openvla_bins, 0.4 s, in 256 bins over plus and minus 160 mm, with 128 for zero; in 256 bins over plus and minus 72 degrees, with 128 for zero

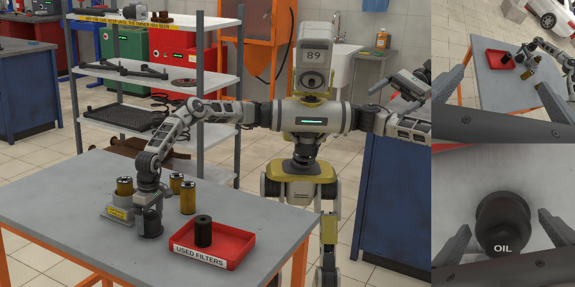R -208 251 1487, -1 93 36, -42 33 -85, 100. L 507 -123 1393, -84 51 -20, -51 -61 61, 110. Base. Camera 815, 1 -93 -36

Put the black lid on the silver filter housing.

128 130 129 128 128 128 232 128 128 128 128 128 128 255 128 128 128
